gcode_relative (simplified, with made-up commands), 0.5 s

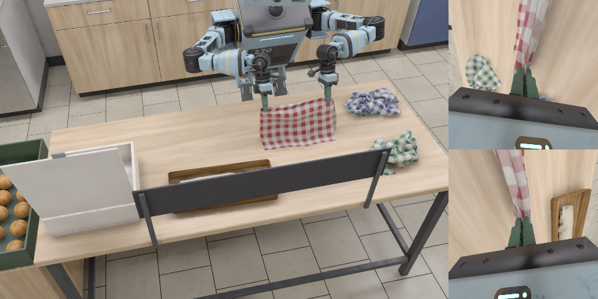R 575 -163 166, 40 1 -92, 92 -1 40, 3. L 574 129 164, 39 0 -92, -92 0 -39, 4. Base. Camera 1966 -582 1386, -69 11 -71, 19 98 -3

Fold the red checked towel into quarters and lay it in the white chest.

T1 G91 G1 X-46.2 Y0.2 Z-48.2 A0.0 B1.7 C-0.1 S0.0
T2 G91 G1 X-46.4 Y0.1 Z-47.4 A0.1 B1.0 C-0.3 S5.3
